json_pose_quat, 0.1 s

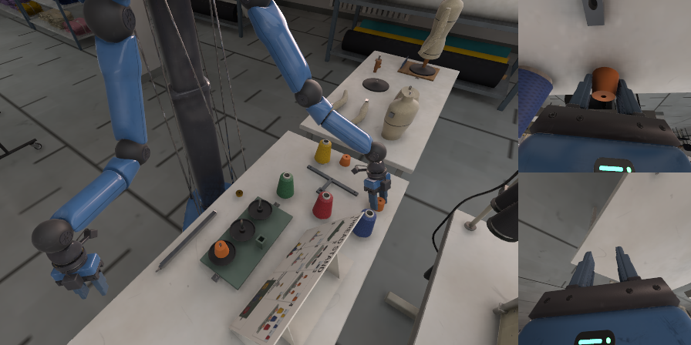R 434 -551 134, 19 -8 -98, 40 92 0, 40. L 634 423 23, 42 0 -91, -1 100 0, 44. Base. Camera 901 -305 884, -57 36 -74, 55 84 -1
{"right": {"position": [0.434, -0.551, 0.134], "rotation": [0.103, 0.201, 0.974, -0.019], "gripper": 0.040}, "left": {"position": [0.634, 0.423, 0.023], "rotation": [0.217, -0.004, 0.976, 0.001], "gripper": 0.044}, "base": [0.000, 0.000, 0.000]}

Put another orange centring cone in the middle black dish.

{"left": {"position": [0.634, 0.423, 0.039], "rotation": [0.217, -0.004, 0.976, 0.002], "gripper": 0.030}}
